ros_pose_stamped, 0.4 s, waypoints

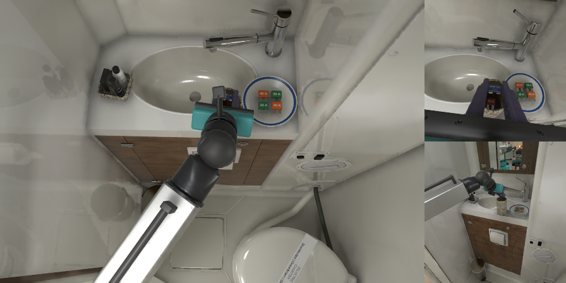R 1003 259 153, 58 44 -68, 61 -79 0, 28. Camera 713 8 999, 20 21 -96, 72 -69 0
pose: {position: {x: 1.0034, y: 0.2595, z: 0.1529}, orientation: {x: -0.869, y: -0.294, z: -0.376, w: 0.129}}
gripper: {position: 0.0284}

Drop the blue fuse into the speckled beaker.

pose: {position: {x: 1.0034, y: 0.2596, z: 0.1536}, orientation: {x: -0.869, y: -0.294, z: -0.377, w: 0.128}}
gripper: {position: 0.0704}
